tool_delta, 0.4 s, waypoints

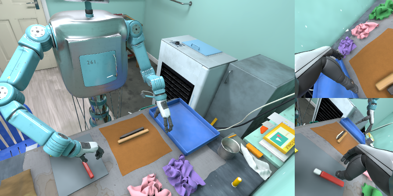R -195 740 425, 0 100 0, 86 0 50, 36, tips 15 22 124, 21 72 125, 4 72 125. L 140 685 620, 0 100 0, -53 0 85, 96, tips 15 12 123, 21 -106 124, 4 -106 125. Base. Camera 814, 6 64 77, 100 -9 0

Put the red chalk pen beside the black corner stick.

R492473523500500484501t500500500i500500500m500500500 L500500500 B500500500
